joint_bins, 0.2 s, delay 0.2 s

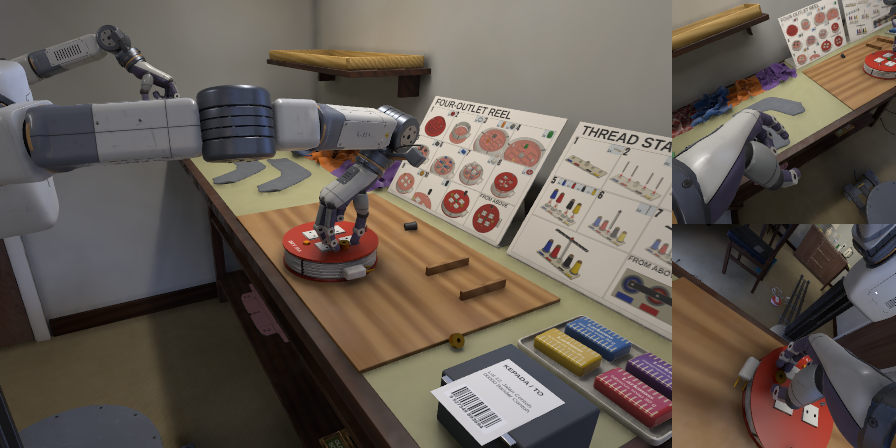R joints 96 33 -110 49 119 -115 -157, 572 -339 873, 0 0 -100, -99 12 0, 26, tips 15 26 124, 24 67 126, 6 67 125, -10 40 66, -22 39 60. L joints 70 96 -49 116 114 -68 16, 422 359 1030, -10 -36 -93, -97 23 2, 27, tips 15 -14 124, 21 -77 125, 6 -34 76, -9 -32 67, -20 -34 61. Torso joints 589. Base. Camera 162 -966 1225, 49 78 -39, 85 -53 0

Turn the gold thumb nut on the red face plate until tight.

128 128 128 128 128 128 128 40 128 128 128 127 127 128 128 128 128 128 128 128 128 128 128 128 128 128 128 128 128 128 71 128 128 128 128 128 128 128 128 128 128 128 128 128 128 128 128 128 128 128
